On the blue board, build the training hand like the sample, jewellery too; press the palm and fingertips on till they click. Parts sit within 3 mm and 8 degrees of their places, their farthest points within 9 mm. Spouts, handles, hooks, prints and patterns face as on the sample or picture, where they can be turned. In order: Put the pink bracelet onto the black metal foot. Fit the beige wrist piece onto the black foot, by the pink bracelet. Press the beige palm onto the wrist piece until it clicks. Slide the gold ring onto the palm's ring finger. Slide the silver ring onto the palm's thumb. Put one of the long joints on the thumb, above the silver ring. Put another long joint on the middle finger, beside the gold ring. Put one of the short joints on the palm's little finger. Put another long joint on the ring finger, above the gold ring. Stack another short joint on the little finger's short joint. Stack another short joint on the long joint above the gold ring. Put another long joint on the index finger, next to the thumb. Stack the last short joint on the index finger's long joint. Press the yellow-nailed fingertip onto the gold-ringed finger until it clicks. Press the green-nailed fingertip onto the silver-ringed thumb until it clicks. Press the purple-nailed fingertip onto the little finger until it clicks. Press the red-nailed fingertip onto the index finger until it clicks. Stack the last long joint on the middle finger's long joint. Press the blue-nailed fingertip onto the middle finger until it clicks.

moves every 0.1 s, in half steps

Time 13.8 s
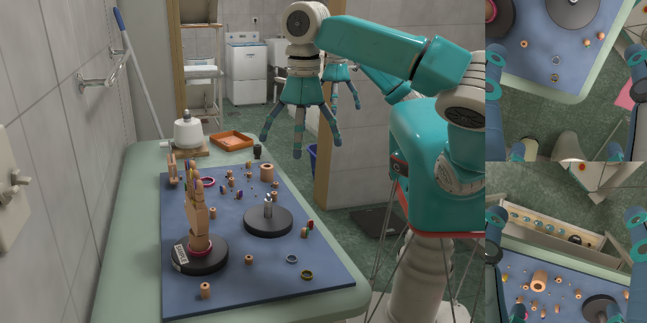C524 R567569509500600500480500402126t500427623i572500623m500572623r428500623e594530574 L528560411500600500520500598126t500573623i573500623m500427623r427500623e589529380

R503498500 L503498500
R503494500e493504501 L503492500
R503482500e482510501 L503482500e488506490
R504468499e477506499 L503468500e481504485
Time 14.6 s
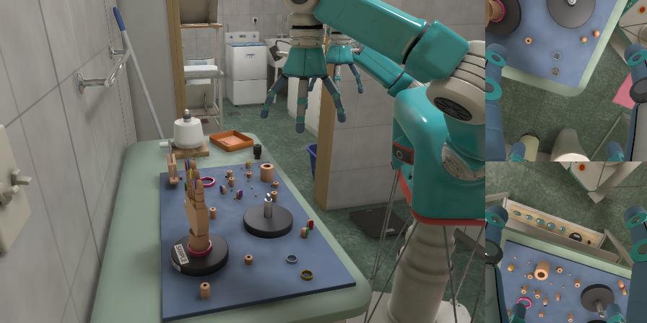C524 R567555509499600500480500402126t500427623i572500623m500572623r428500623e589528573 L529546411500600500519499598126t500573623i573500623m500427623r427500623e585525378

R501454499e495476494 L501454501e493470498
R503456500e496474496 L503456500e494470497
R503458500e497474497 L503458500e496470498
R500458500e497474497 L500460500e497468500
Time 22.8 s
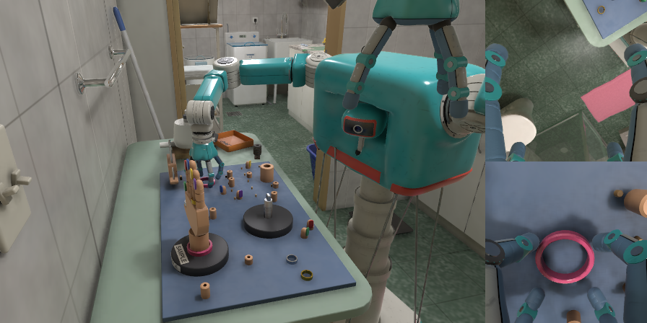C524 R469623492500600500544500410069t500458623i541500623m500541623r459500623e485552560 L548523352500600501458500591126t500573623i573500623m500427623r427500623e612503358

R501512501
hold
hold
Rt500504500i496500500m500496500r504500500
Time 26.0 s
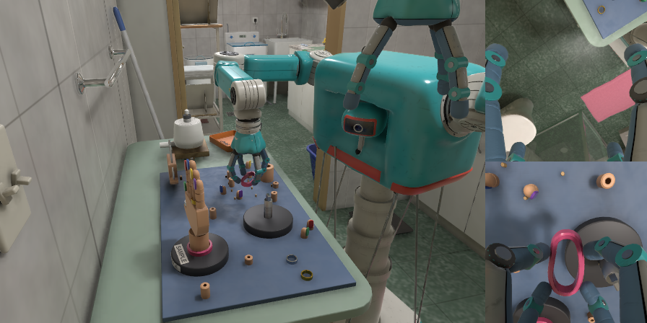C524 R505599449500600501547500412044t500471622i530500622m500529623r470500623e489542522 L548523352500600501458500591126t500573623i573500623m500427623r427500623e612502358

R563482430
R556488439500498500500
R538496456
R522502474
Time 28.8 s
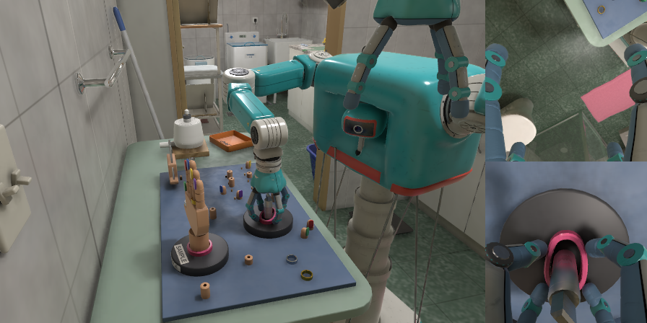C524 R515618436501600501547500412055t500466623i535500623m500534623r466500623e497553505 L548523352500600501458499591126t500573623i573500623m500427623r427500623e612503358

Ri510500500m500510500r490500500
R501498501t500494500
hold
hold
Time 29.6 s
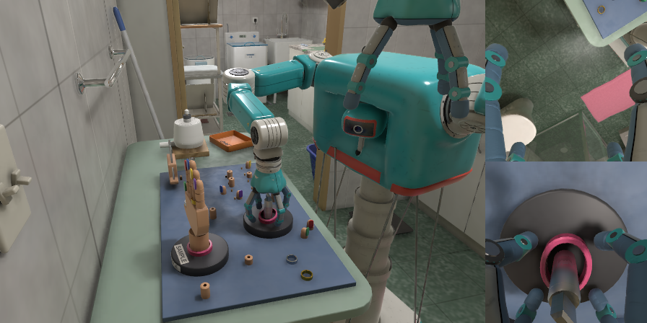C524 R515618436501600501547500412071t500457623i542500623m500542623r458500623e497553505 L548523352500600501458499591126t500573623i573500623m500427623r427500623e612503358

R501468501
R500446506
R501426513
R503414527
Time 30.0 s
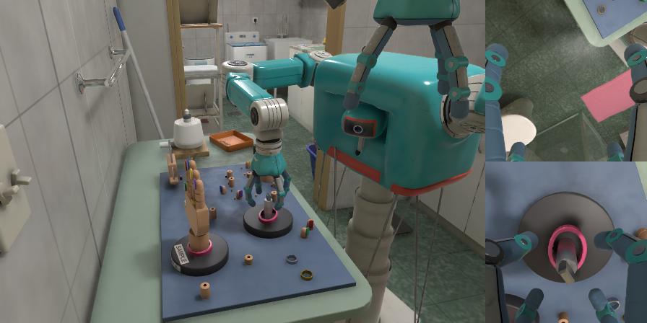C524 R515605438501600500547500412071t500457623i542500623m500542623r458500623e495547507 L548523352500600501458499591126t500573623i573500623m500427623r427500623e612503358

R504414545t500504500i496500500m500496500r504500500e480446540
R504432568500502500500t500503500
R504454586t500504499i494500499m500494499r506500499
R503482596t500501500i498500500m500498500r502500500
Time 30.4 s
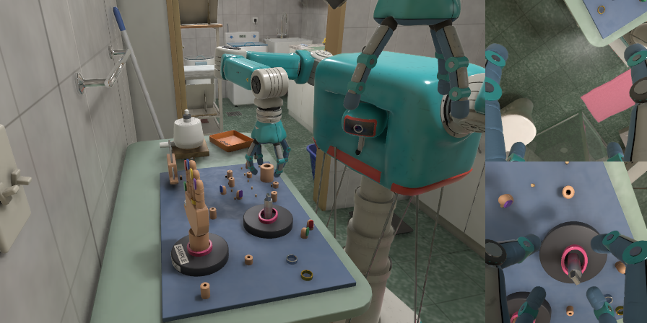C524 R515593454500600500547500412063t500461623i538500623m500538623r462500623e490538519 L548523352500600501458499591126t500573623i573500623m500427623r427500623e612502358

R503504599500502500500t500504499i495500499m500495499r505500499
R506520599t500500501i500500501m500500501r500500501
R504526598t500501500i501500500
R504530598503502500500
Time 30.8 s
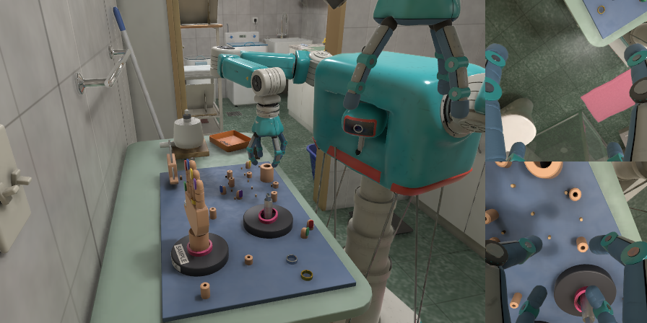C524 R516598476500600500546500411062t500462623i537500623m500537623r463500623e485540539 L548523352500600501458499591126t500573623i573500623m500427623r427500623e612502358

R504530595i501500500m500501500r499500500
R504526589500502500500
R505524578e503502577
R504516557e507500554
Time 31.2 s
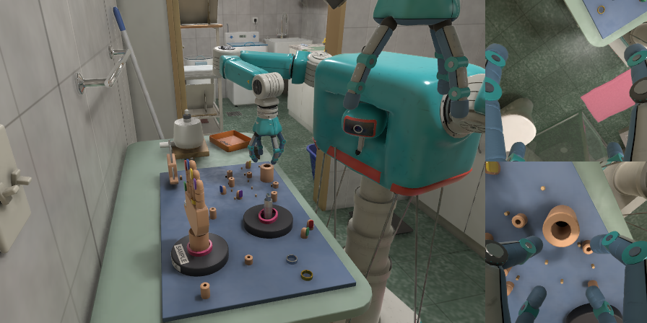C524 R517604494500600500544500410062t500463623i538500623m500538623r462500623e485542557 L548523352500600501458499591126t500573623i573500623m500427623r427500623e612503358

R502508534
R501502516
hold
hold
hold
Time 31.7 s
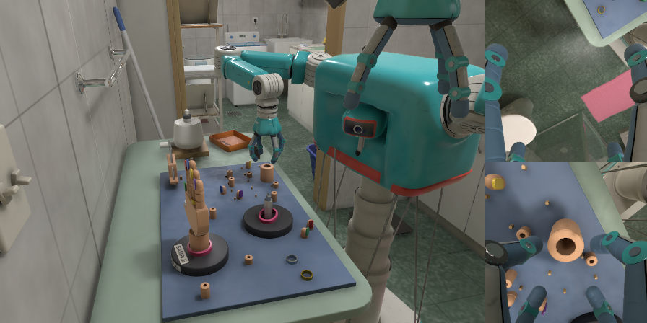C524 R517605497500600500545500410062t500463623i538500623m500538623r462500623e486542562 L548523352500600501458499591126t500573623i573500623m500427623r427500623e612503358

R501506501t500502500i497500500m500497500r503500500
R503516506t500508499i489500498m500488498r512500498
R504528510t500502499i496500499m500496499r504500499
R504536510t500499500i501500500m500501500r499500500
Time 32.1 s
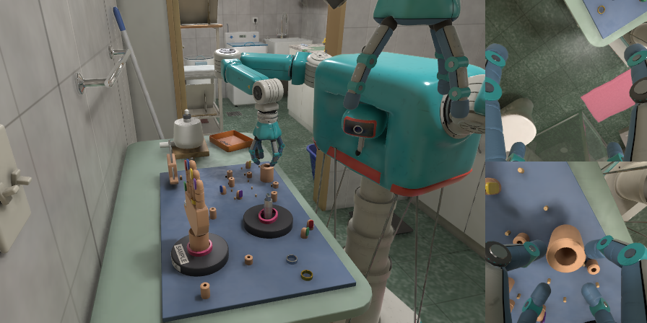C524 R517610498500600500544500410051t500467622i532500622m500531622r469500622e486545562 L548523352500600501458499591126t500573623i573500623m500427623r427500623e612503358

R503538506t500497501i504500501
R501532501t500503501i497500501m500497501r503500501
R501524501
R501518501500502500500t500505500
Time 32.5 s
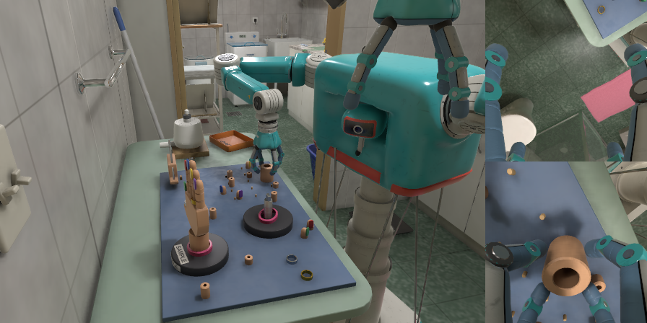C524 R517617499500600500544500410049t500468623i531500623m500531623r469500623e486550563 L548523352500600501458499591126t500573623i573500623m500427623r427500623e612503358

Rt500505500i495500500m500495500r505500500
Rt500505500i495500500m500494500r506500500
Rt500505500i495500500r506500500
R501498501t500505500i495500500m500494500r506500500
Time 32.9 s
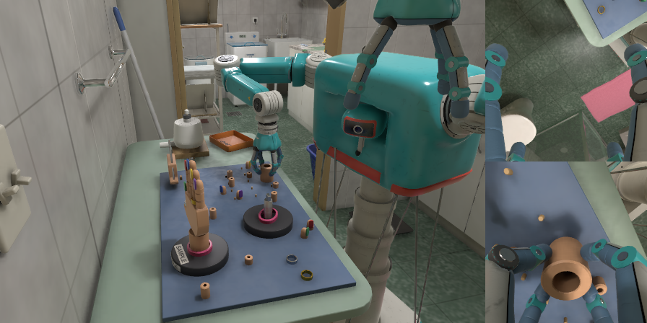C524 R517618499500600500544500410039t500474623i527500623m500526624r474500624e486551563 L548523352500600501458499591126t500573623i573500623m500427623r427500623e612503358

Rt500501500i499500500m500498500r502500500
Rt500506498i490500497m500489496r511500496
Rt500513494i481500491m500480490r520500490
Rt500518491i475500487m500474486r526500486
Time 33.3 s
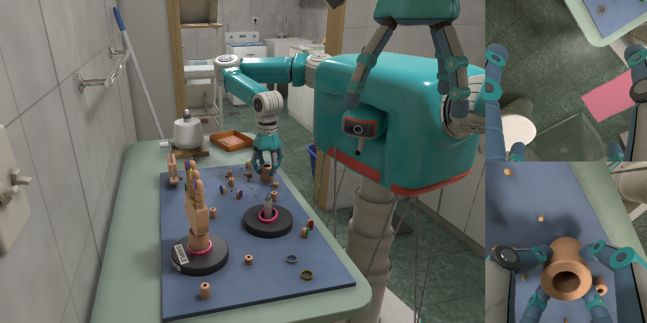C524 R517618499500600500544500410036t500475623i525500623m500524623r476500623e486551563 L548523352500600501458499591126t500573623i573500623m500427623r427500623e612503358

Rt500517492i476500488m500476487r524500487
Rm500476488r524500488 Li504500498r496500498
Li511500494r489500494
Li516500491r484500491
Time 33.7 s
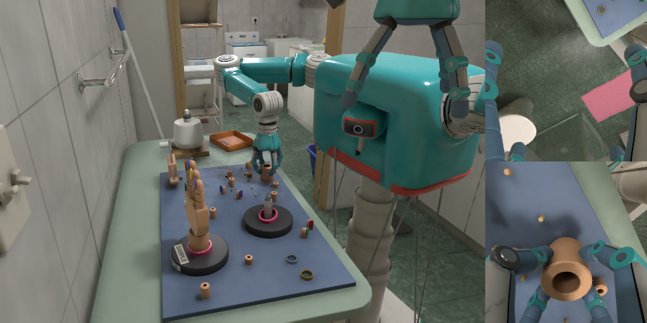C524 R517618499500600500544500410035t500476623i525500623m500524623r476500623e486551563 L548523352500600501458499591126t500573623i579500620m500427623r421500620e612503358

Li519500488r481500488
hold
Li508500494r492500494
Li504500497r496500497
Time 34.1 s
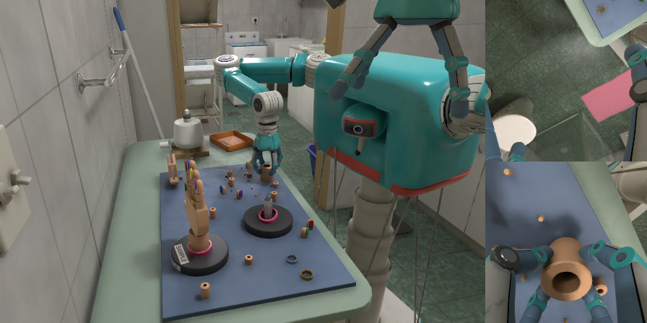C524 R517618499500600500544500410035t500476623i525500623m500524623r476500623e486551563 L548523352500600501458499591126t500573623i595500610m500427623r405500610e612503358

hold
R501496499 Lt500496500m500504500
R501486499 Lt500488500m500512500
R501470499 Lt500488500m500512500
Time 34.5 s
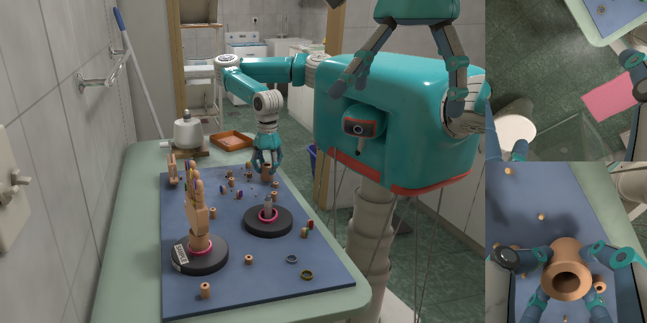C524 R517616499500600500544500410035t500476623i525500623m500524623r476500623e486550562 L548523352500600501458500591116t500565624i596500609m500435624r404500609e612503358

R500452494 Lt500490500m500511500
R500436486 Lt500493500m500511500
R499422470 Lt500495500m500511500
R500416453500498500500 Lt500495500m500511500
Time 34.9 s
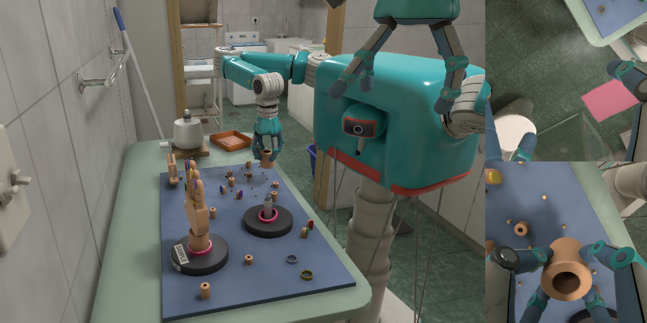C524 R517602494500600500544500410035t500476623i525500623m500524623r476500623e485542560 L548523352500600501458500591093t500555624i596500609m500448624r404500609e612503358

R499426435 Lt500494500m500511500
R498440419 Lt500493500m500511500
R497456409501498501500e503476412 Lt500492500m500512500
R497468404e510478406 Lt500492500m500512500
